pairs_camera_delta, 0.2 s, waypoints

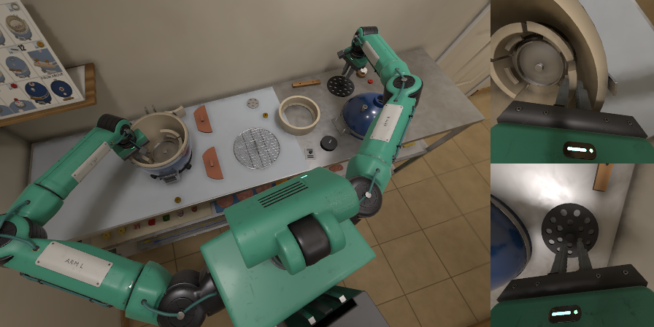R 504 -445 1145, 0 41 91, -48 -80 36, 19. L -406 -29 908, 2 41 91, -71 65 -28, 13. Base. Camera 940, -1 -41 -91

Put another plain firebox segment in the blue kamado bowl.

R: position x=+0 y=+0 z=+0 | L: position x=+2 y=+10 z=+23 rotation rx=+0.1 ry=-0.2 rz=+0.1 grip=-13 | base forward=+0 left=+0 turn_left=+0.0
